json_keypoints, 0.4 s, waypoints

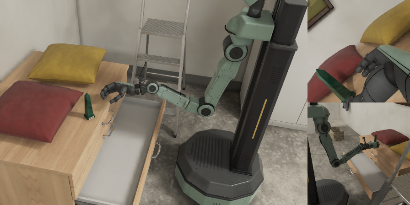R 719 162 706, 55 80 -26, 83 -56 4, 62, tips 20 15 149, 27 97 150, 5 97 150, -16 97 145. Camera 249 1474 1756, 12 -78 -61, -98 -20 5
{"arm": {"points": [653.8, 66.1, 736.7, 685.0, 184.8, 704.4, 753.5, 139.0, 707.6], "thumb": [19.5, 15.1, 148.6], "index": [27.1, 96.5, 149.7], "middle": [5.1, 96.8, 149.9], "ring": [-16.1, 97.4, 145.5]}}

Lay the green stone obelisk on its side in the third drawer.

{"arm": {"points": [676.9, 88.7, 729.8, 712.3, 208.6, 708.3, 779.1, 160.6, 708.1], "thumb": [19.7, 14.6, 148.7], "index": [27.1, 97.3, 150.2], "middle": [5.1, 97.4, 150.0], "ring": [-16.1, 97.0, 145.4]}}
